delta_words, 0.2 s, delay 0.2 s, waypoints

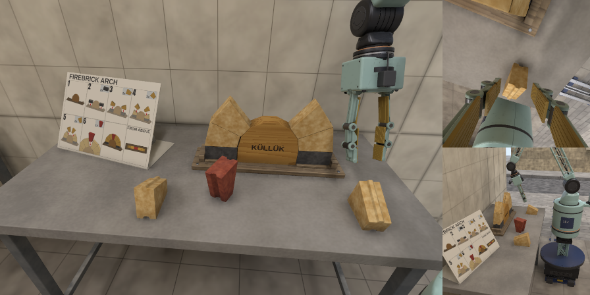R 394 354 546, 4 93 -38, 99 1 13, 68. Camera 514, 0 53 85, 100 0 0

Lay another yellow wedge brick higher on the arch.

R right 10 down 16 near 22 tipnear 2 cw 9 tipright 1
